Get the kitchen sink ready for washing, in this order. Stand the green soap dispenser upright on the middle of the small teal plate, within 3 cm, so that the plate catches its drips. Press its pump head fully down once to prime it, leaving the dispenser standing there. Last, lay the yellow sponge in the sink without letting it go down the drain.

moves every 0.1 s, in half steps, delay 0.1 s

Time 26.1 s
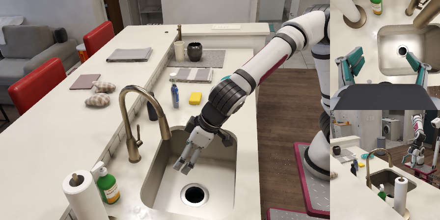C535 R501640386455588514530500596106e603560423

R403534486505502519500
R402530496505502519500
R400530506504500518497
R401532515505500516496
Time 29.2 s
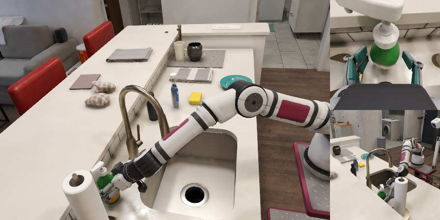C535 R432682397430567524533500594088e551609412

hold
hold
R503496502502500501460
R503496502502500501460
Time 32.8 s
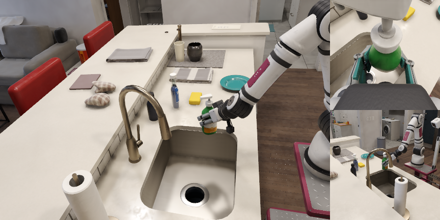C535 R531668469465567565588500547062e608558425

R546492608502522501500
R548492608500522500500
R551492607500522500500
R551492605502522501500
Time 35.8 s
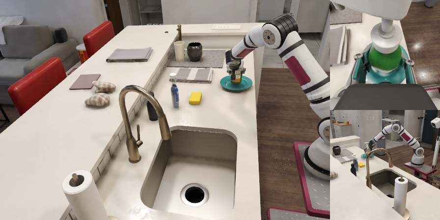C535 R587675587527567569593500464062e596582478

hold
hold
R503510502
R502522507
R502526507
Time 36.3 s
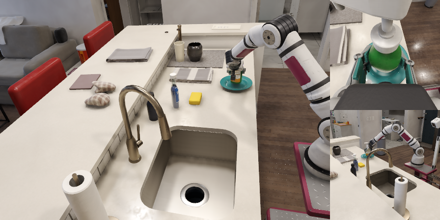C535 R586675587527567569593500464062e595583478

R502518501
R501512498
R501506498500500500538
R501500498
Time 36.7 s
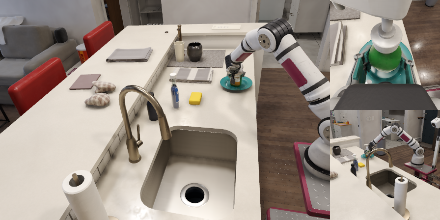C535 R587682588527567569593500464062e592586480

hold
hold
hold
hold
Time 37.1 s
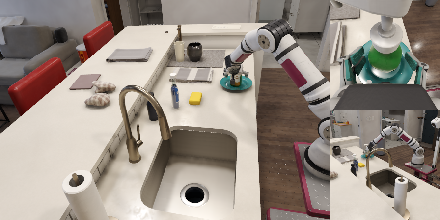C535 R587682588527567569593500464100e592587480

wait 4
R503496500
hold
hold
hold
R497472485491500506500
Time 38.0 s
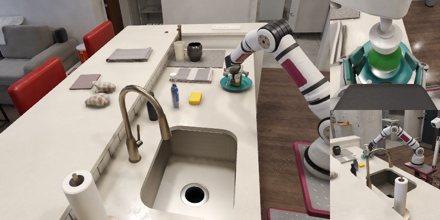C535 R587682589527567569593500464100e592587480

R492446468480500510497
R490424460471500511500
R486418459467500513490
R488412466465500516500
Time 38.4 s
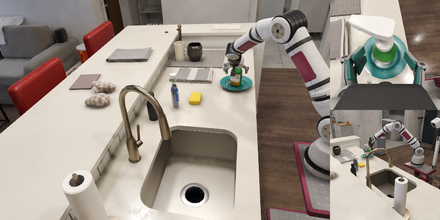C535 R585673583523576560593500464097e603579479

R492408474464498518482
R497408490465498519500
R504410505469498521465e550510533
R509428517473498519500
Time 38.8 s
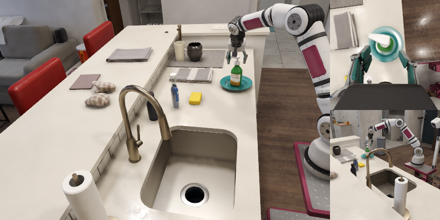C535 R583654579512591540594503465072e616574480

R515452524477498517460
R512474527481498515473
R515490527483500512467
R513500523488500509500
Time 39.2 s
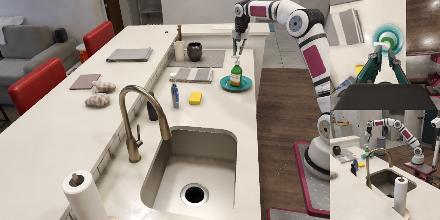C535 R585643584499597523593509466016e623581489

R509502517494500505500
R506500509
R503498502499500502500
hold
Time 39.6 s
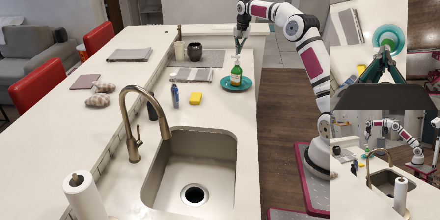C535 R587644588495598517593511465000e623587496

hold
R500510497
R498522499
R498524499
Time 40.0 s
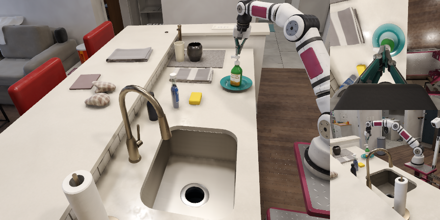C535 R587646588495598516593511465000e624587496

R500518497
R500516497
R501518498
R501522498
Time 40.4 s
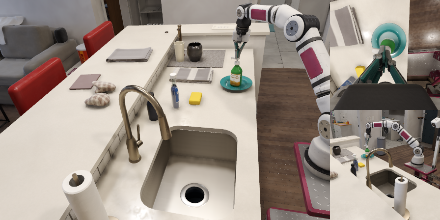C535 R587650588495598517593511465000e624588496

R501522498
R501522498
R501522498
R501524498
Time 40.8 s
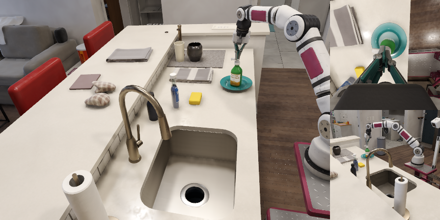C535 R587652588494598517593512465000e624588496

hold
hold
R501496498
R498468496498500499509
R484444488498500499500
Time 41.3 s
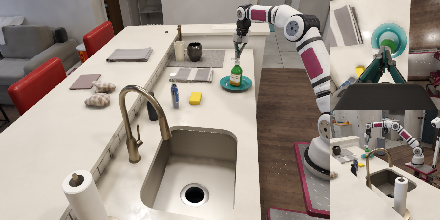C535 R587650588494598517593511465000e624588496

R464436478498500499514
R438458463497498498511
R421490452494498498510
R409504448
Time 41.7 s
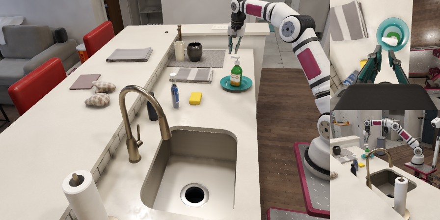C535 R579640584495599515593510465018e619587495

R410506446496500499522
R410508446494498498500
R413516449494498498512e457518497
R413526449494498498500
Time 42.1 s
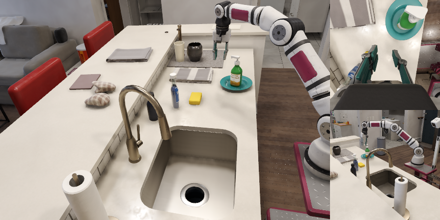C535 R556643571497599510594507466041e608588492

R421534452494498498514
R424548454494498498500
R430558459494498501514
R440570464494498501500
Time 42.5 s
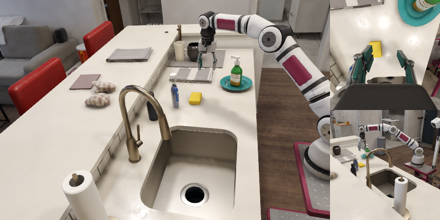C535 R540651562499600506594503467063e598593491

R447576467494498498511
R453580472494498498500
R464574478496498499505
R475560483
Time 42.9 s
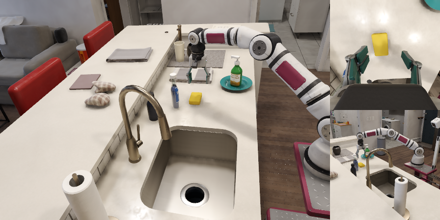C535 R527671555500600501595500468088e590601492

R483542487497500500500
R492520494
hold
hold
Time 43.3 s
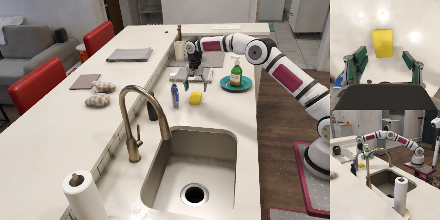C535 R524679553500600500595500468090e587606492

hold
hold
R500520503500492500495
R498544509500484500494
R498556509500488500500
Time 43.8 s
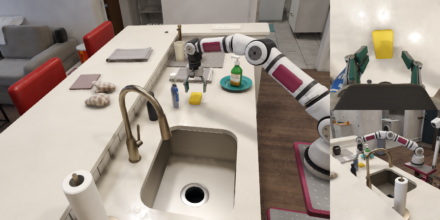C535 R524682553500600499596500472084e586607493

R500548503502494501500
R501536498
R501524498
R501512498
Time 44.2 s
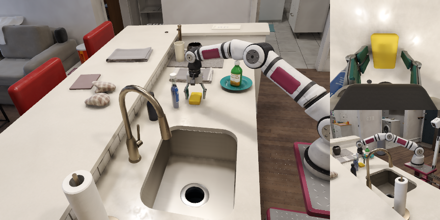C535 R523693554500600500597500476084e585611495

hold
hold
R503496500500500500460
R501496498500500500460
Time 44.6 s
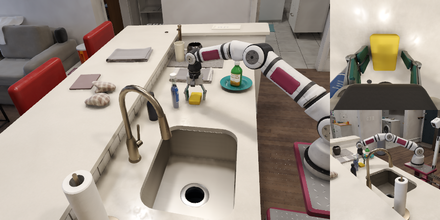C535 R523694554500600500597500476084e585612495

R501496498500500500460
hold
hold
hold
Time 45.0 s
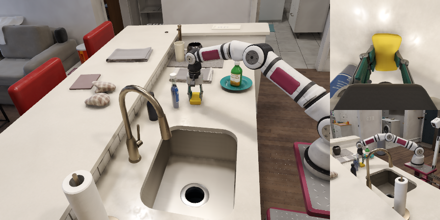C535 R523694554500600500597500476044e585612495

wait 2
R502468497e506490499
R502440491e512476494
R504424468
R505434438
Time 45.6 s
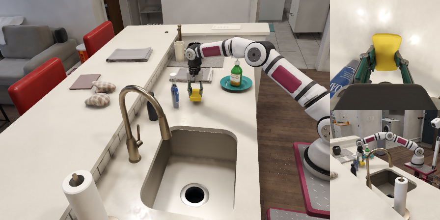C535 R523686553500600500597500476044e587609495

R504454412
R505482398
R507494389
R508494390
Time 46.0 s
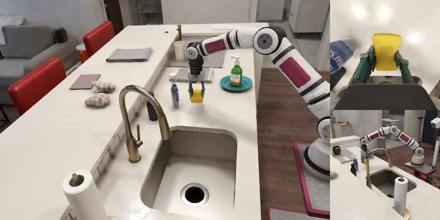C535 R524679533500600500597500476044e591592485

R507494392e519446452
R507494392
R507494389
R507496389
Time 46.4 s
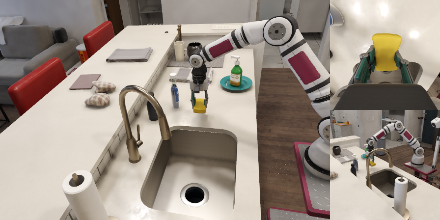C535 R525679510500600500597500476044e595579473

R508496390
R507498392
R506508394e506478459
R506522396
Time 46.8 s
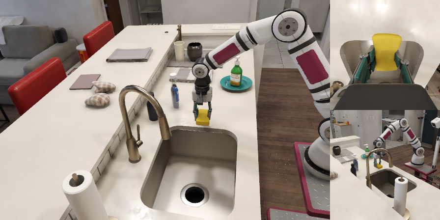C535 R526679489500600500597500476044e596571461

R505546411
R505568431
R504590455
R503598477
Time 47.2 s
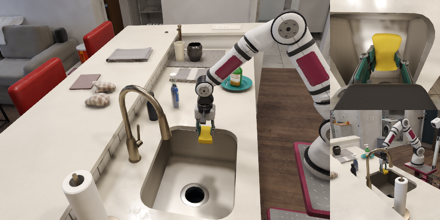C535 R527692468501600500597499476044e593571455

R502604491
R502604497e445554526
R503602500
R500600500500498503500
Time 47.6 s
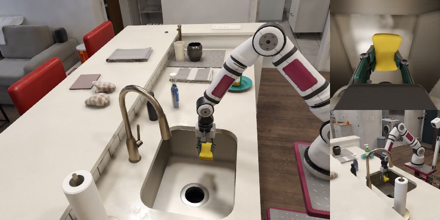C535 R528715466501600500597499476044e581581459

R500584500
R502568501
R502552501
R501544498
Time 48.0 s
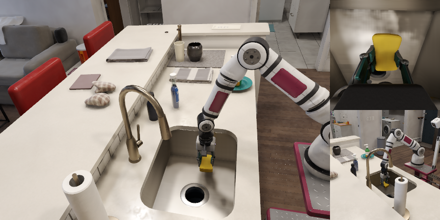C535 R527734467500600500597500477044e570594462

R501540498
R502540501
R500534500
R501528498
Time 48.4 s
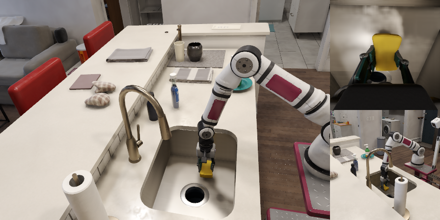C535 R527744466500600500597500477044e564601462

R503514500
R503502500
hold
hold
R503498500500500500540
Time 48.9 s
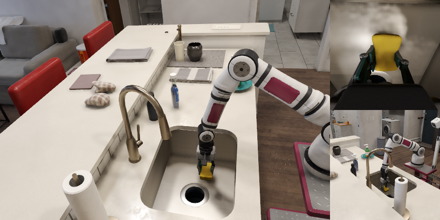C535 R527747466500600500597500477044e562604462

R502498501500500500540
R500498500500500500537
hold
hold
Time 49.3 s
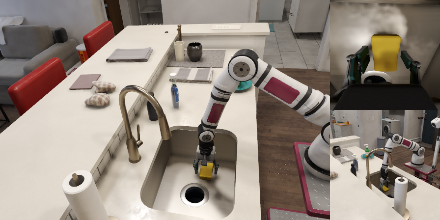C535 R527747467500600500597500477088e562604462

hold
R501480498
R501454498
R501424498
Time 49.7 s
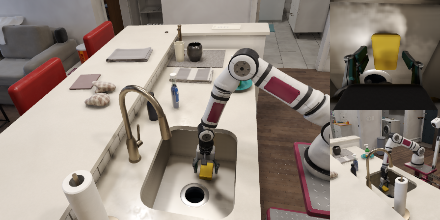C535 R527744466500600500597500477088e563603462

R500404497e550434501
R499394494e555432497
R500388497e559432492
R499386494e560436488
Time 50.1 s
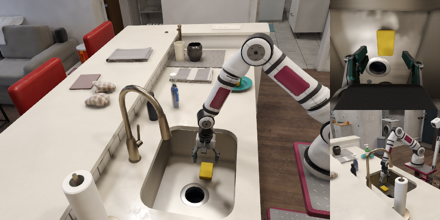C535 R527724465500600500597501477088e572590461

R501388496e559440482
R499386494e560444481
R498386496e557450481
R500392497e551458479
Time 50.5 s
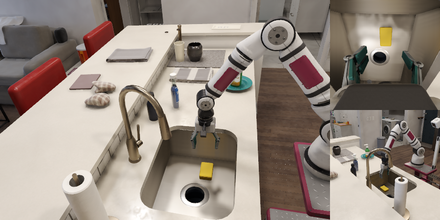C535 R526700465499600500597501477088e586576457

R501394496e548462477
R500404497e541470479
R500424497
R500452497
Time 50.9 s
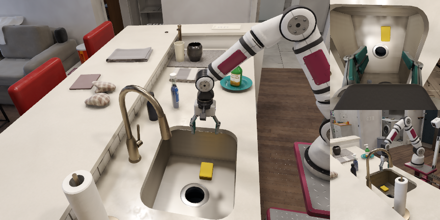C535 R526678464499600500597501477088e597567451

R500478500
R500494500
hold
R503498500500502500500
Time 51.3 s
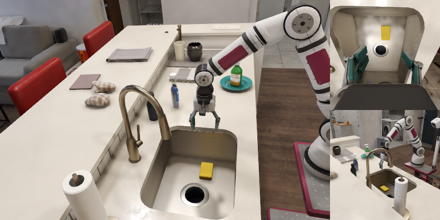C535 R526674464500600500597500477088e599566450

hold
hold
hold
hold
